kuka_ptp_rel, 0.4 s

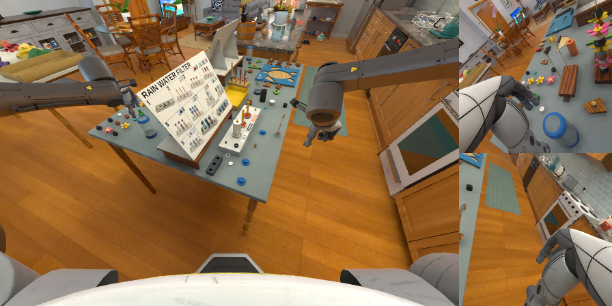R joints 103 71 -108 117 -110 85 -52, 538 -321 172, 0 0 -100, 50 -87 0, 27, tips 15 20 122, 17 81 124, 7 47 80, -11 44 71. L joints 80 75 -92 97 58 -53 75, 742 439 174, 0 0 -100, -94 -34 0, 68, tips 12 -9 134, 26 -92 136, 7 -94 135, -11 -44 71. Torso joints 719. Base. Head 0 50. Camera 133 1 593, 64 0 -77, 0 -100 0

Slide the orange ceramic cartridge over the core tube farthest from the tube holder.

R: PTP_REL {A1 -0.02, A2 -0.04, A3 0.00, A4 -0.08, A5 0.01, A6 -0.02, A7 -0.04}
R: GRIP(27.2)
L: PTP_REL {A1 -2.06, A2 -2.29, A3 0.03, A4 -2.72, A5 -1.39, A6 1.70, A7 0.65}
L: GRIP(68.2)
